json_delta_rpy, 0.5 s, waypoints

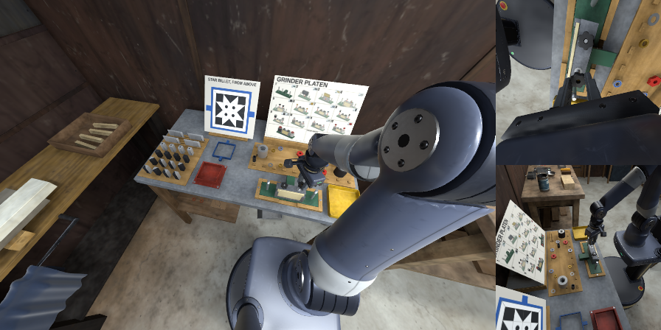R 377 30 125, 0 0 -100, 88 48 0, 26. Base. Camera 12 170 703, 57 13 -81, 22 -97 0

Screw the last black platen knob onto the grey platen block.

{"arm": {"position": {"x": -0.2, "y": 0.2, "z": -22.2}, "grip": 0.17}, "base": {"forward": 0.1, "left": 0.0, "turn_left": 0.0}}
